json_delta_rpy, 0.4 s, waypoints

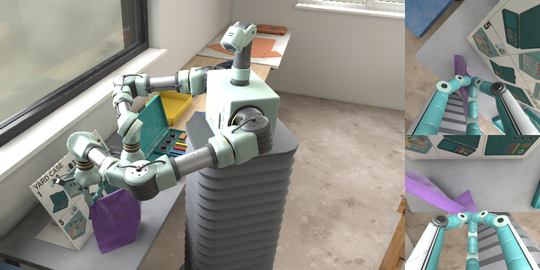R 408 -37 201, 0 0 -100, -89 -46 0, 0, tips 0 -9 144, 5 2 142, -5 4 142. L 569 36 201, 0 0 -100, 76 -65 1, 0, tips 0 5 147, 8 -7 147, -8 -4 145. Base. Camera 470 1083 1079, -24 -82 -52, -97 26 4

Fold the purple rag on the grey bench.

{"right": {"position": {"x": 75.1, "y": -39.4, "z": 59.5}, "rotation": {"roll": 0.1, "pitch": -0.1, "yaw": 28.6}, "grip": 0.14, "thumb": {"thumb_x": 0.0, "thumb_y": 20.7, "thumb_z": -13.3}, "index": {"index_x": -24.0, "index_y": -13.1, "index_z": -20.0}, "middle": {"middle_x": 24.0, "middle_y": -14.0, "middle_z": -21.0}}, "left": {"position": {"x": 25.1, "y": 32.3, "z": 59.1}, "rotation": {"roll": 0.0, "pitch": 0.1, "yaw": 28.4}, "grip": 0.26, "thumb": {"thumb_x": 0.0, "thumb_y": -29.1, "thumb_z": -22.5}, "index": {"index_x": -33.0, "index_y": 21.0, "index_z": -31.5}, "middle": {"middle_x": 30.8, "middle_y": 17.1, "middle_z": -26.7}}, "base": {"forward": 0.1, "left": 0.0, "turn_left": 0.0}}
